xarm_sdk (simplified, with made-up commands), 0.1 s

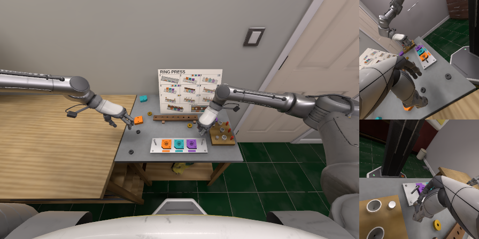R 501 -141 55, 0 -1 -100, -69 72 0, 3, tips 17 37 123, 18 66 124, 7 47 73, -11 44 65. L 497 290 122, 0 0 -100, 0 100 0, 61, tips 12 -12 134, 26 -90 135, 7 -89 135, -11 -44 71. Base. Head 0 50. Camera 133 0 606, 64 0 -77, 0 -100 0
right.set_servo_cartesian([500.6, -141.1, 55.3, -179.7, -0.3, -136.0])
right.set_gripper_position(26)
right.move_thumb(17.4, 37.1, 122.6)
right.move_index(18.3, 65.9, 123.8)
right.move_middle(7.0, 46.9, 73.0)
right.move_ring(-11.1, 43.8, 65.2)
left.set_servo_cartesian([497.2, 290.3, 122.2, -180.0, 0.1, -180.0])
left.set_gripper_position(503)
left.move_thumb(12.2, -12.0, 134.1)
left.move_index(25.9, -89.6, 135.3)
left.move_middle(7.0, -89.4, 135.0)
left.move_ring(-10.6, -43.9, 71.0)
base.move(0.0, 0.0, 0.0)
head.move(-0.1, 49.8)

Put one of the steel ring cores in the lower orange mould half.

right.set_servo_cartesian([488.0, -89.4, 57.1, -180.2, -0.1, -141.6])
right.set_gripper_position(0)
right.move_thumb(17.8, 45.4, 119.8)
right.move_index(20.1, 58.5, 119.8)
right.move_middle(7.0, 47.0, 70.9)
right.move_ring(-11.1, 44.8, 63.0)
left.set_servo_cartesian([497.4, 290.7, 122.0, -179.9, 0.1, -180.0])
left.set_gripper_position(505)
left.move_thumb(12.1, -12.1, 134.1)
left.move_index(25.8, -89.8, 135.3)
left.move_middle(6.9, -89.8, 135.0)
left.move_ring(-10.7, -43.9, 71.1)
base.move(-0.1, 0.1, 0.0)
